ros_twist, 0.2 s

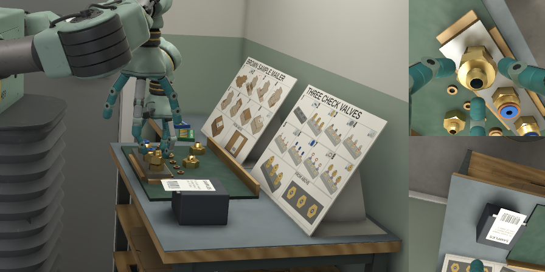R 403 -135 256, 0 0 -100, 0 100 0, 142, tips 0 -82 147, 71 41 147, -71 41 147. L 422 253 86, 0 0 -100, -98 -18 0, 49, tips 0 32 146, 27 -17 147, -29 -16 147. Base. Camera 501 -1452 572, 2 97 -25, 100 0 7

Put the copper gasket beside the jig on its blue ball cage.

right_twist: {linear: {x: 0.000, y: 0.000, z: 0.000}, angular: {x: 0.00, y: 0.00, z: 0.00}}
right_gripper: {position: 0.142}
right_thumb: {thumb_x: 0.000, thumb_y: 0.000, thumb_z: 0.000}
right_index: {index_x: 0.000, index_y: 0.000, index_z: 0.000}
right_middle: {middle_x: 0.000, middle_y: 0.000, middle_z: 0.000}
left_twist: {linear: {x: -0.016, y: 0.062, z: 0.044}, angular: {x: 0.00, y: -0.01, z: 1.29}}
left_gripper: {position: 0.051}
left_thumb: {thumb_x: 0.000, thumb_y: 0.000, thumb_z: 0.000}
left_index: {index_x: 0.000, index_y: 0.000, index_z: 0.000}
left_middle: {middle_x: 0.005, middle_y: 0.000, middle_z: 0.000}
cmd_vel: {linear: {x: 0.000, y: 0.000}, angular: {z: 0.00}}
